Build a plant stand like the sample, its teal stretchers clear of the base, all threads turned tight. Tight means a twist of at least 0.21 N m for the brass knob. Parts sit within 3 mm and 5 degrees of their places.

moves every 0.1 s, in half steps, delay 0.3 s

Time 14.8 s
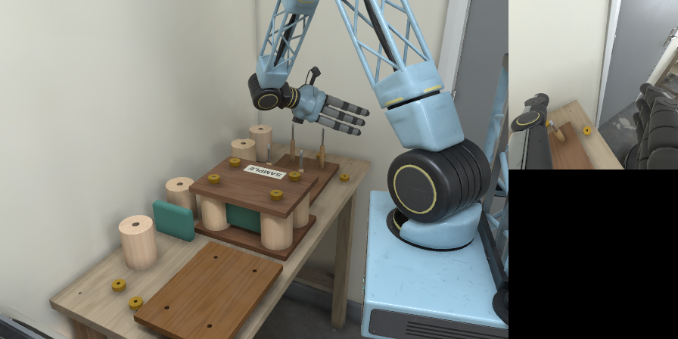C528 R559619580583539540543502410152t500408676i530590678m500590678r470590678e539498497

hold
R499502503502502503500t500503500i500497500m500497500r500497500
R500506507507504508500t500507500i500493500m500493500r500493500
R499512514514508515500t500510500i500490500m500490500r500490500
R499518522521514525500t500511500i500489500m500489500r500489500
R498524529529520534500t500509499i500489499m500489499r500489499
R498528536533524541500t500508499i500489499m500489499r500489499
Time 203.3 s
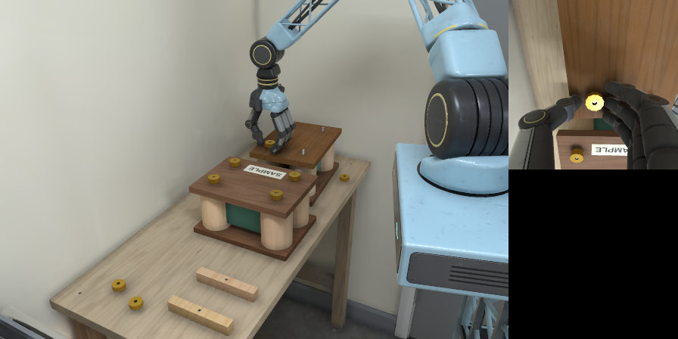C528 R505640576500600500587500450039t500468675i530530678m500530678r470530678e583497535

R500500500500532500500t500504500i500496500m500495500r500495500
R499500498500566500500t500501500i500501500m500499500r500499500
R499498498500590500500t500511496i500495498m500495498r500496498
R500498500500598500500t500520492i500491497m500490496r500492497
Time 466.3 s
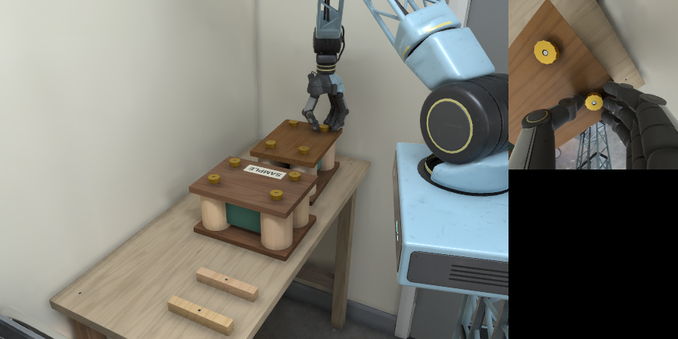C528 R551641609499600499596501529031t500473676i530525678m500527678r470525678e546494523

R497500499500502500500t500504500i500495500m500499499r500496500
R497500499500502500500t500504500i500495500r500496500
R496500498500504500500t500499500i500495500m500499500r500496500
Ri500495500r500496500
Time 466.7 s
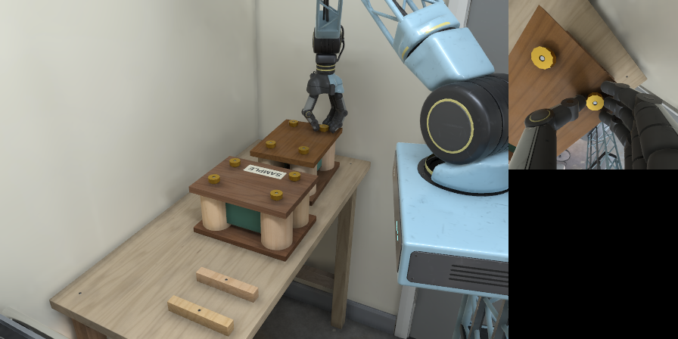C528 R551641609499600499596501527029t500476676i530520678m500529678r470521678e545494523

R497500499500502500500i500495500r500496500
R497500499500502500500i500495500m500498499r500496500
Ri500495500r500496500
R499500498500502500500i500495500r500496500
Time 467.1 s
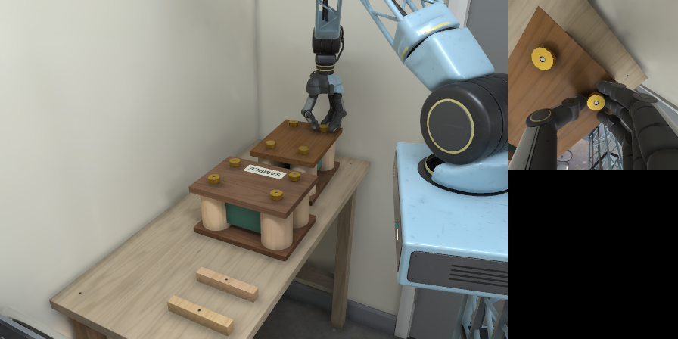C528 R550641609499600499597501524031t500475676i530514678m500530679r470516678e544494523

Ri500495500m500499499r500495500
Rm500499500r500495500
Rr500495500
R500498500m500499500r500501500
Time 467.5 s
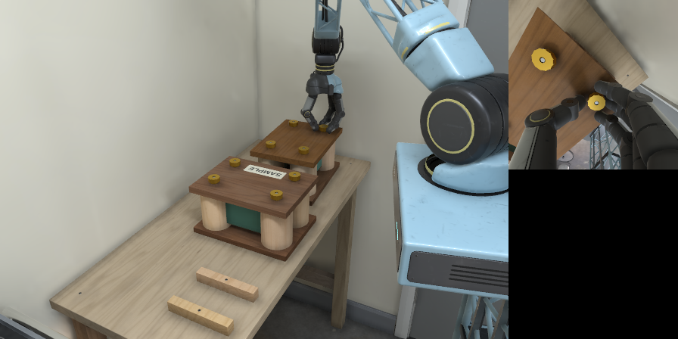C528 R550641608499600499597501523032t500475676i530509678m500531678r470512678e544494523

Rt500511496i500495498m500493498r500496498
Rt500521492i500490496m500488497r500492496
Rt500526488i500487493m500484495r500488494
R500500500502502499500t500519492i500492496m500486496r500492496
R503498501502510499500t500519491i500494497m500482495r500494497
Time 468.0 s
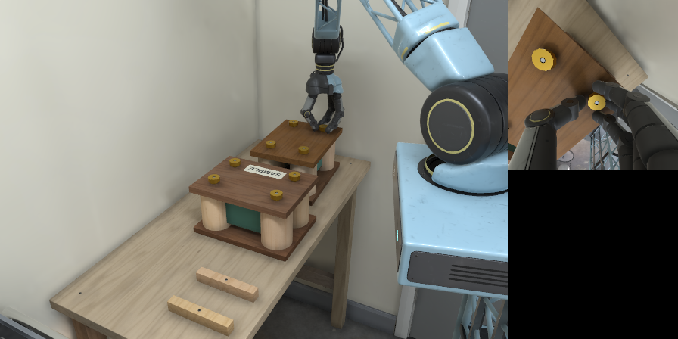C528 R550641608499600499597501523028t500479675i530505677m500531678r470508677e544494523

R504498502500518500500t500519491m500480494
R504498502500522500500r500497500
R504498502500524500500t500518492i500498500m500479495
R505498501500526500500m500479494
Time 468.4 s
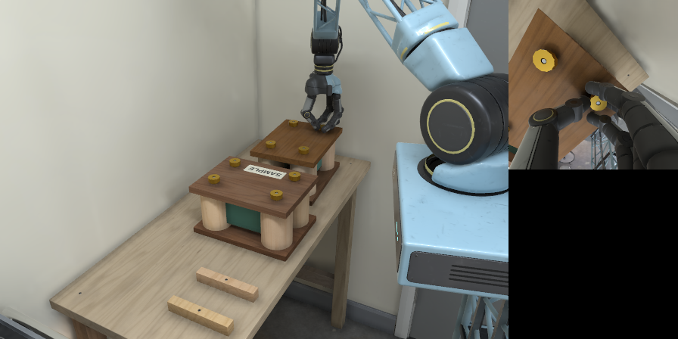C528 R549641608500600500598500519025t500484673i530494672m500532678r470498672e543495522

R505498501500526500500t500518492m500478494r500498500
R505500501500526500500i500498500
R505500501500524500500
R507500500500516500500m500477494
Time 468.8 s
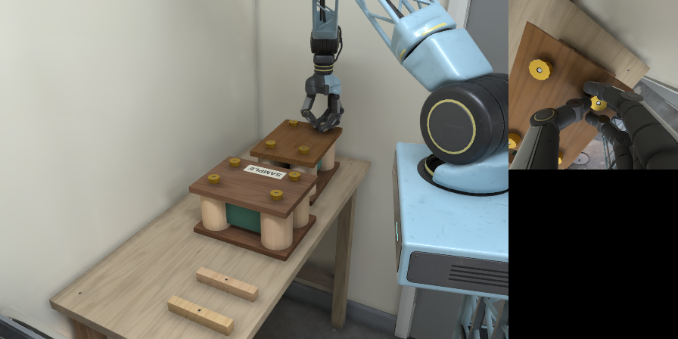C528 R549641609499600500600501503023t500485673i530492672m500532678r470496673e541496522

Rt500518492
hold
Rr500499500
R507500500499504498500
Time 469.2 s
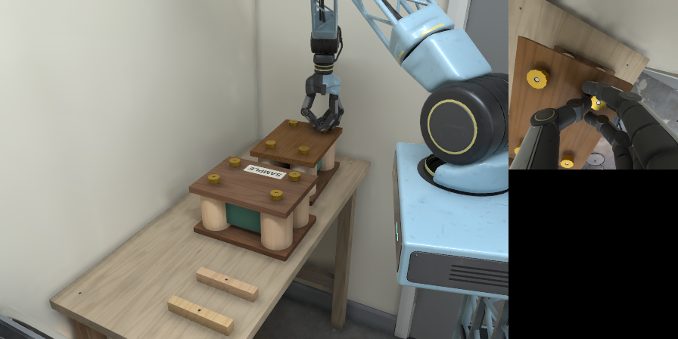C528 R549640609499600500600501490023t500485673i530491672m500532678r470495672e540496522

R505500501499514498500
R505500501500524500500
R504500502500530500500
R504500502500530500500i500499500m500476493
hold
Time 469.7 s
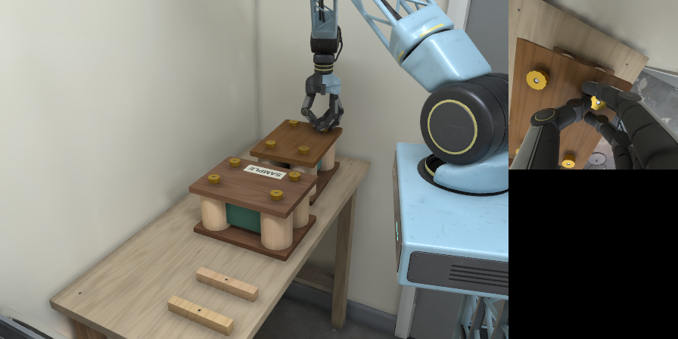C528 R549640609499600500598501483023t500486673i530491672m500532679r470494672e538497522

R504502500500510500500
hold
Rm500474492
R503502498499504498500
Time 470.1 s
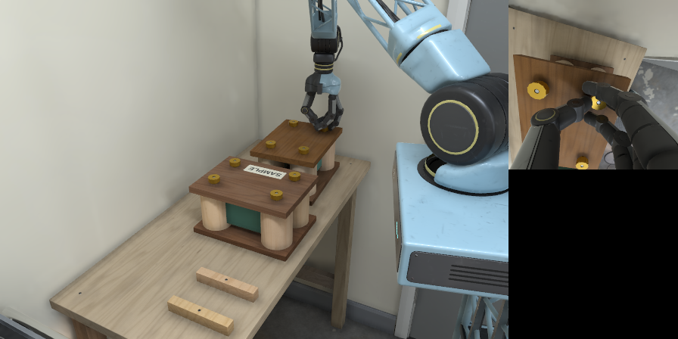C528 R549640610499600500596501471023t500486673i530490672m500533679r470494672e537497521

R504502500499514498500
R504502500499524498500
R503502501500530500500
R503502501500530500500
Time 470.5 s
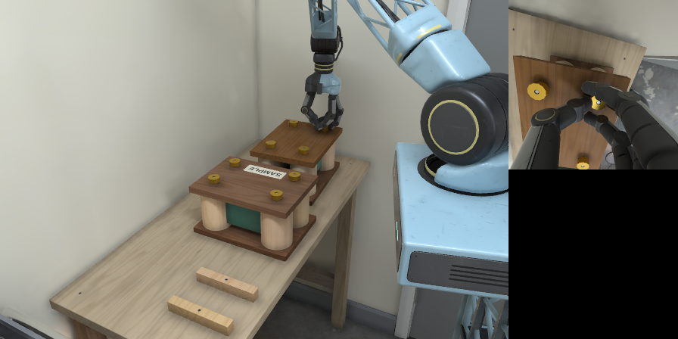C528 R549640610499600500595501468023t500486673i530490672m500533679r470494672e536498521

R503502501500522500500t500516493
hold
hold
Rt500512495m500480494
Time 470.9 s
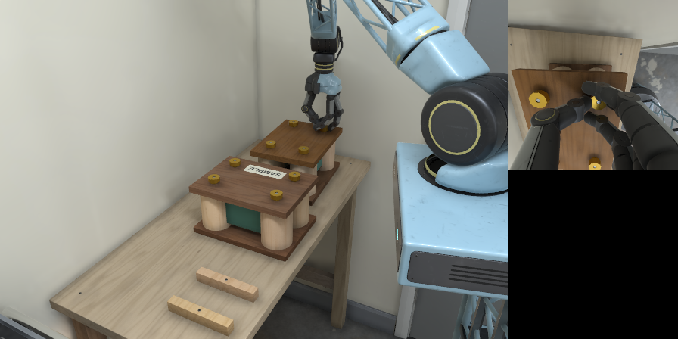C528 R549640610499600500588501453023t500486673i530490672m500533679r470494672e534499521

R502500499t500504499m500493499
Rt500499500m500501500
Ri500501500r500501500
Ri500502500r500502500
Rt500499499m500500499
Rt500497500i500504501m500502500r500504501
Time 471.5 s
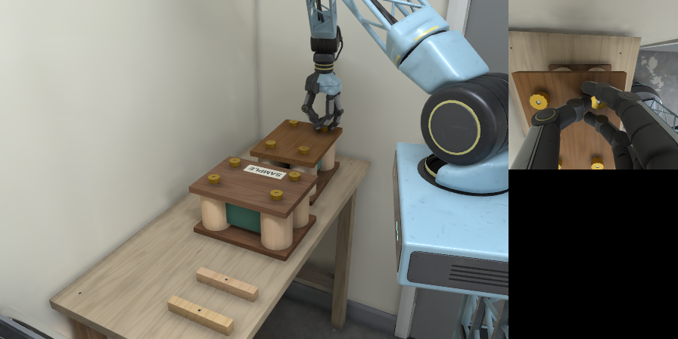C528 R549640610499600500588501452027t500485674i530490672m500535680r470494672e534499521

Rt500491501i500513503m500506499r500512503
Rt500485502i500518504m500508499r500519504
Rt500482502i500524504m500508499r500526504
R500494500t500484501i500526503m500509499
